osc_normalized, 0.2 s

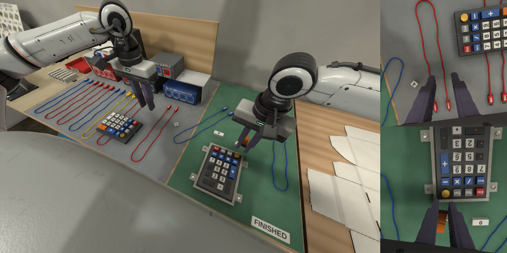R 404 -41 81, 2 0 -100, 16 99 0, 17. L 399 336 128, 0 0 -100, -1 100 0, 30. Base. Head 25 52. Camera 138 32 460, 56 26 -79, 42 -91 0

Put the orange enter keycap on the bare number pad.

[-0.356, -0.002, 0.000, -0.001, 0.004, 0.204, 1.00, 0.000, 0.000, 0.000, 0.000, 0.000, 0.000, 0.53, 0.000, 0.000, 0.000, 0.000, 0.000]
